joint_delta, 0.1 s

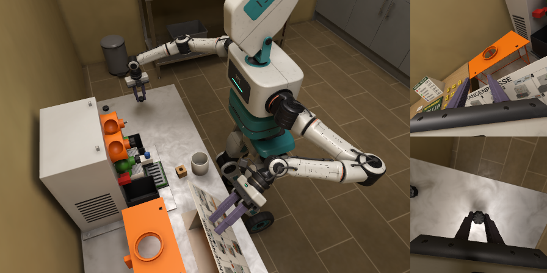R joints 64 54 -77 47 84 -74 -104, 512 -542 41, 0 -1 -100, -99 -11 0, 33. L joints 100 116 -94 138 47 -51 -164, 435 494 349, 84 23 -50, -6 -86 -50, 52. Torso joints 362. Base. Camera 598 834 1190, -23 -62 -75, -94 34 0

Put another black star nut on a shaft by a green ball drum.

R506545504660472491617489 L500501501500501500499500 B500500500
